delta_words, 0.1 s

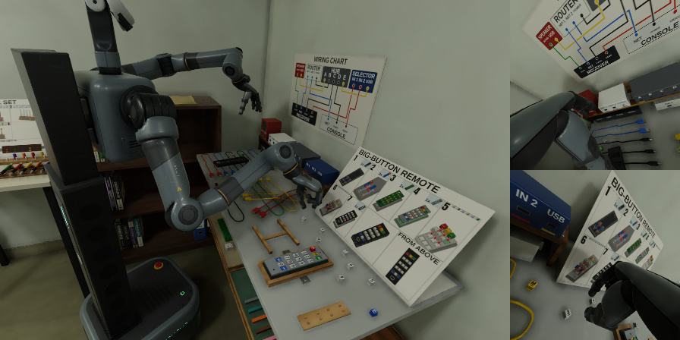R 222 477 708, 10 99 -9, 98 -11 -17, 8, tips 17 29 123, 25 64 125, 6 44 75, -13 40 67. L -8 251 1148, 0 100 0, -68 0 -73, 96, tips 17 13 122, 29 -106 123, 6 -107 125, -18 -107 121. Camera 555, 3 44 90, 100 -6 0

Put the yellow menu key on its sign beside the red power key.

R right 5 up 1 away 49 tipaway 3 cw 3 open 1t501499500i500500500m500500500r500500499 L right 0 tipaway 0
